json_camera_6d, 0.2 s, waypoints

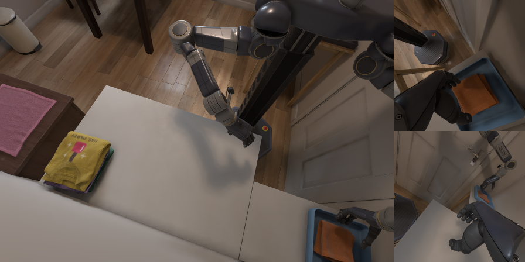R 182 21 788, 3 45 89, 93 32 -19, 56, tips 15 12 124, 21 82 125, 4 82 125, -13 83 122, -28 85 109. L 579 375 666, -20 89 42, -12 40 -91, 79, tips 14 0 124, 21 -94 125, 4 -94 125, -13 -94 122, -27 -93 108. Base. Camera 1615, 7 -41 -91
{"right": {"position": [0.182, 0.021, 0.788], "rotation": [0.373, -0.835, 0.405, 0.927, 0.321, -0.193], "gripper": 0.056, "thumb": [0.015, 0.012, 0.124], "index": [0.021, 0.082, 0.125], "middle": [0.004, 0.082, 0.125], "ring": [-0.013, 0.083, 0.122], "little": [-0.028, 0.085, 0.109]}, "left": {"position": [0.579, 0.375, 0.666], "rotation": [0.973, 0.230, -0.028, -0.121, 0.399, -0.909], "gripper": 0.079, "thumb": [0.014, 0.000, 0.124], "index": [0.021, -0.094, 0.125], "middle": [0.004, -0.094, 0.125], "ring": [-0.013, -0.094, 0.122], "little": [-0.027, -0.093, 0.108]}, "base": [0.000, 0.000, 0.000]}

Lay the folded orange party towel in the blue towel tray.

{"right": {"position": [0.182, 0.021, 0.789], "rotation": [0.373, -0.834, 0.406, 0.927, 0.321, -0.193], "gripper": 0.056, "thumb": [0.015, 0.012, 0.124], "index": [0.021, 0.082, 0.125], "middle": [0.004, 0.082, 0.125], "ring": [-0.013, 0.083, 0.122], "little": [-0.028, 0.085, 0.109]}, "left": {"position": [0.573, 0.366, 0.657], "rotation": [0.973, 0.230, -0.028, -0.117, 0.382, -0.917], "gripper": 0.079, "thumb": [0.015, 0.000, 0.124], "index": [0.021, -0.094, 0.125], "middle": [0.004, -0.094, 0.125], "ring": [-0.013, -0.095, 0.122], "little": [-0.027, -0.096, 0.107]}, "base": [0.000, 0.000, 0.000]}
